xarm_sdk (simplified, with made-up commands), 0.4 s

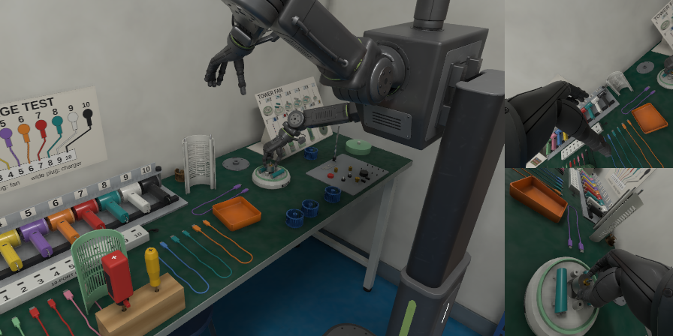R 579 -103 865, 2 1 -100, 54 84 2, 14, tips 13 22 104, 12 60 105, 5 38 53, -8 35 47, -18 36 43. L 415 255 1285, 0 0 -100, -100 0 0, 81, tips 13 10 103, 18 -89 104, 3 -90 105, -11 -90 102, -24 -88 86. Base. Camera -315 904 1582, 62 -62 -48, -70 -71 2
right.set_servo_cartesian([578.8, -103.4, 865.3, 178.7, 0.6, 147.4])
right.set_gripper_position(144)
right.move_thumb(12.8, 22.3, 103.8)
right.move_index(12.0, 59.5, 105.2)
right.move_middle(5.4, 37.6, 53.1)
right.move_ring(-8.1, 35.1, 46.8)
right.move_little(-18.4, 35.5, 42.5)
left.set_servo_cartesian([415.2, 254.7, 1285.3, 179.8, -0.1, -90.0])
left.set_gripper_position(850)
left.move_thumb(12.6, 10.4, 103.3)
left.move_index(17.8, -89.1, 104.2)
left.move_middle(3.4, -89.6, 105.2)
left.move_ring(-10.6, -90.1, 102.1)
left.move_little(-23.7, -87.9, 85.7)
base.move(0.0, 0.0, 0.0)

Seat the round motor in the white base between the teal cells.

right.set_servo_cartesian([577.3, -105.2, 854.7, 178.1, 0.4, 147.5])
right.set_gripper_position(0)
right.move_thumb(18.4, 61.3, 83.0)
right.move_index(21.2, 15.7, 79.8)
right.move_middle(5.4, 37.2, 53.8)
right.move_ring(-8.1, 34.8, 47.0)
right.move_little(-18.1, 35.1, 43.0)
left.set_servo_cartesian([415.0, 254.5, 1285.4, 179.9, 0.0, -90.0])
base.move(0.0, -0.1, 0.0)
